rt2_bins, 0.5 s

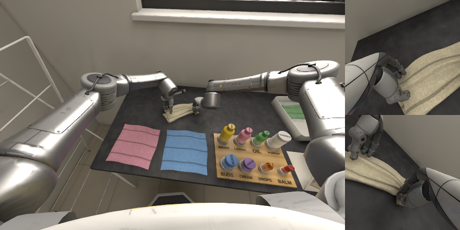R 664 -202 30, 0 0 -100, 99 14 0, 0, tips 19 53 131, 24 60 136, 6 62 136, -11 55 132. L 692 -27 28, -29 -9 -95, -91 -27 30, 43, tips 14 -23 134, 27 -83 136, 7 -81 136, -11 -79 132. Base. Head -4 52. Camera 132 -7 693, 61 -4 -79, -7 -100 0

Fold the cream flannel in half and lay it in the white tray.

0 128 128 128 128 128 128 255 128 128 128 128 128 128 128 128 128 128 128 128 122 129 129 129 127 137 161 128 128 128 127 130 127 128 130 128 128 128 128 128 128 128 128 128
